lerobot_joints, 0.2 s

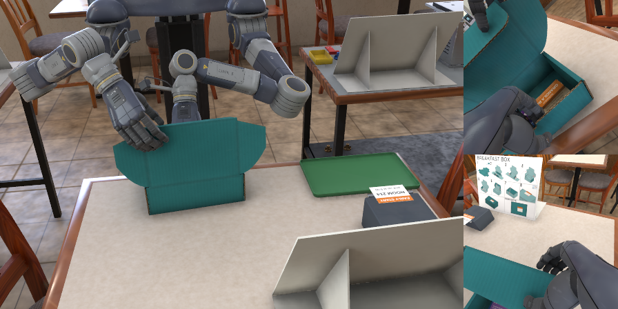R joints 31 88 -63 74 88 -75 47, 587 -52 962, -24 55 -80, 97 14 -19, 48, tips 18 14 124, 21 76 125, 4 77 126, -12 79 122, -27 81 109. L joints 12 69 -75 106 35 -103 75, 453 -13 816, 0 0 -100, -100 4 0, 16, tips 15 -30 124, 21 -60 126, 4 -61 125, -13 -59 122, -27 -64 109. Torso joints 411. Base. Camera 1527 30 1428, -86 7 -50, 10 99 -4
{"right_j1.pos": 31.3, "right_j2.pos": 87.6, "right_j3.pos": -62.5, "right_j4.pos": 73.6, "right_j5.pos": 88.4, "right_j6.pos": -75.3, "right_j7.pos": 47.2, "right_grip.pos": 50, "right_thumb_x.pos": 18.5, "right_thumb_y.pos": 13.9, "right_thumb_z.pos": 124.2, "right_index_x.pos": 20.6, "right_index_y.pos": 76.0, "right_index_z.pos": 125.2, "right_middle_x.pos": 3.6, "right_middle_y.pos": 77.4, "right_middle_z.pos": 125.7, "right_ring_x.pos": -12.2, "right_ring_y.pos": 79.0, "right_ring_z.pos": 121.6, "right_little_x.pos": -27.5, "right_little_y.pos": 80.8, "right_little_z.pos": 109.4, "left_j1.pos": 12.2, "left_j2.pos": 68.8, "left_j3.pos": -74.8, "left_j4.pos": 106.3, "left_j5.pos": 34.6, "left_j6.pos": -103.1, "left_j7.pos": 74.8, "left_grip.pos": 16, "left_thumb_x.pos": 15.1, "left_thumb_y.pos": -29.8, "left_thumb_z.pos": 124.3, "left_index_x.pos": 20.6, "left_index_y.pos": -59.8, "left_index_z.pos": 125.7, "left_middle_x.pos": 4.4, "left_middle_y.pos": -61.4, "left_middle_z.pos": 125.5, "left_ring_x.pos": -12.7, "left_ring_y.pos": -59.1, "left_ring_z.pos": 122.1, "left_little_x.pos": -27.1, "left_little_y.pos": -63.6, "left_little_z.pos": 109.2, "t1.pos": 411.0, "forward.pos": 0.0, "left.pos": 0.0, "turn_left.pos": 0.0}

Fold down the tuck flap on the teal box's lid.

{"right_j1.pos": 32.9, "right_j2.pos": 90.8, "right_j3.pos": -59.7, "right_j4.pos": 70.5, "right_j5.pos": 91.6, "right_j6.pos": -79.0, "right_j7.pos": 43.9, "right_grip.pos": 68, "right_thumb_x.pos": 13.3, "right_thumb_y.pos": 2.4, "right_thumb_z.pos": 123.7, "right_index_x.pos": 20.6, "right_index_y.pos": 82.5, "right_index_z.pos": 125.0, "right_middle_x.pos": 3.7, "right_middle_y.pos": 83.2, "right_middle_z.pos": 125.5, "right_ring_x.pos": -12.1, "right_ring_y.pos": 84.0, "right_ring_z.pos": 121.5, "right_little_x.pos": -27.4, "right_little_y.pos": 85.7, "right_little_z.pos": 109.1, "left_j1.pos": 12.1, "left_j2.pos": 69.0, "left_j3.pos": -74.6, "left_j4.pos": 106.3, "left_j5.pos": 34.8, "left_j6.pos": -103.3, "left_j7.pos": 74.9, "left_grip.pos": 8, "left_thumb_x.pos": 15.1, "left_thumb_y.pos": -33.8, "left_thumb_z.pos": 124.3, "left_index_x.pos": 20.6, "left_index_y.pos": -53.9, "left_index_z.pos": 125.7, "left_middle_x.pos": 4.4, "left_middle_y.pos": -56.4, "left_middle_z.pos": 125.5, "left_ring_x.pos": -12.7, "left_ring_y.pos": -53.1, "left_ring_z.pos": 121.6, "left_little_x.pos": -27.1, "left_little_y.pos": -58.6, "left_little_z.pos": 109.2, "t1.pos": 409.9, "forward.pos": 0.1, "left.pos": 0.1, "turn_left.pos": 0.0}
